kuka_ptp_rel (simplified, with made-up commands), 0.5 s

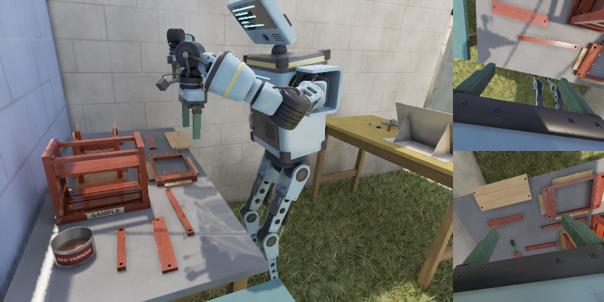R joints 109 58 -69 102 101 -116 47, 419 -342 1226, 2 1 -100, 1 100 1, 110. L joints 95 44 -59 79 80 -116 32, 525 342 1166, 1 0 -100, 0 -100 0, 110. Torso joints 508. Base. Camera 718 1080 1402, -36 -86 -37, -93 37 4

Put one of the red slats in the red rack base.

R: PTP_REL {A1 0.03, A2 -0.21, A3 -0.28, A4 -0.39, A5 0.07, A6 -0.05, A7 -0.12}
L: PTP_REL {A1 -0.52, A2 -0.11, A3 0.54, A4 0.06, A5 -0.51, A6 -0.03, A7 -0.13}
SET_torso({t1 -1.1})
